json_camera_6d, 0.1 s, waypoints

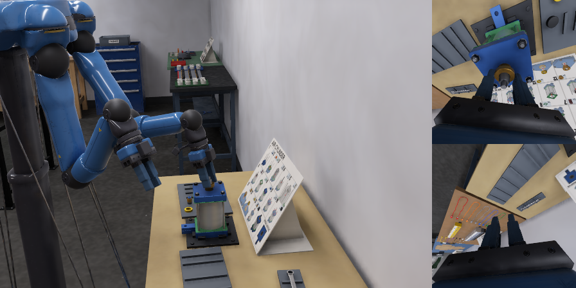R -176 111 1280, 44 90 -2, 59 -27 76, 19. L -23 131 1612, 27 94 20, 42 -30 86, 39. Base. Camera 843, -3 -95 -32
{"right": {"position": [-0.176, 0.111, 1.280], "rotation": [-0.677, 0.348, 0.648, 0.588, -0.273, 0.761], "gripper": 0.019}, "left": {"position": [-0.023, 0.131, 1.612], "rotation": [-0.866, 0.152, 0.476, 0.418, -0.303, 0.856], "gripper": 0.039}, "base": [0.000, 0.000, 0.000]}

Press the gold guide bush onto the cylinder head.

{"right": {"position": [-0.178, 0.110, 1.281], "rotation": [-0.675, 0.341, 0.654, 0.592, -0.278, 0.757], "gripper": 0.019}, "left": {"position": [-0.023, 0.131, 1.610], "rotation": [-0.865, 0.153, 0.477, 0.417, -0.307, 0.855], "gripper": 0.022}, "base": [0.000, 0.000, 0.001]}
